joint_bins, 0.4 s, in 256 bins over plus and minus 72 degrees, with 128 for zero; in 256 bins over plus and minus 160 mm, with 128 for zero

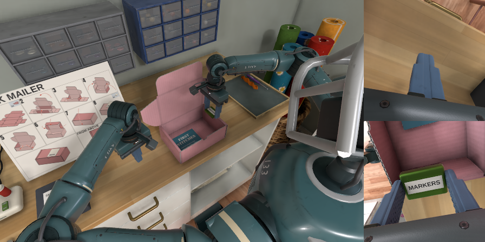R joints 103 25 -93 93 -78 92 -24, 463 -74 137, -1 0 -100, 100 2 -1, 54. L joints 112 59 -101 109 -77 94 -119, 422 274 141, -1 1 -100, -20 98 1, 0. Torso joints 427. Base. Camera 29 325 706, 59 -34 -73, -54 -84 -4

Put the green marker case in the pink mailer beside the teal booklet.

116 124 121 129 117 116 131 119 128 128 128 128 128 128 128 0 128 128 128 128
